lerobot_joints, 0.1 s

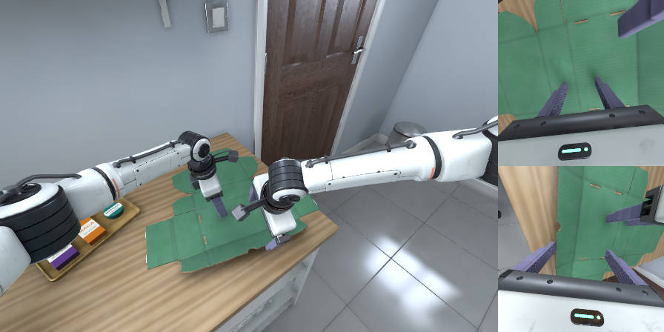R joints 89 29 -110 106 62 -63 -18, 493 -84 849, 34 8 -94, 91 22 35, 126. L joints 73 5 -89 45 80 -68 -36, 610 33 799, 12 -15 -98, -97 -24 -8, 69. Torso joints 379. Base. Camera 150 -10 1356, 75 -9 -66, -12 -99 0
{"right_j1.pos": 88.6, "right_j2.pos": 29.5, "right_j3.pos": -109.5, "right_j4.pos": 106.1, "right_j5.pos": 62.3, "right_j6.pos": -63.4, "right_j7.pos": -17.8, "right_grip.pos": 98, "left_j1.pos": 73.4, "left_j2.pos": 5.3, "left_j3.pos": -88.6, "left_j4.pos": 45.5, "left_j5.pos": 80.3, "left_j6.pos": -67.6, "left_j7.pos": -35.7, "left_grip.pos": 54, "t1.pos": 379.3, "forward.pos": 0.0, "left.pos": 0.0, "turn_left.pos": 0.0}

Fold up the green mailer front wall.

{"right_j1.pos": 90.2, "right_j2.pos": 28.3, "right_j3.pos": -107.7, "right_j4.pos": 102.3, "right_j5.pos": 65.1, "right_j6.pos": -63.4, "right_j7.pos": -21.2, "right_grip.pos": 72, "left_j1.pos": 71.9, "left_j2.pos": 5.0, "left_j3.pos": -89.7, "left_j4.pos": 45.4, "left_j5.pos": 78.9, "left_j6.pos": -65.2, "left_j7.pos": -34.9, "left_grip.pos": 55, "t1.pos": 378.2, "forward.pos": 0.0, "left.pos": 0.1, "turn_left.pos": 0.0}
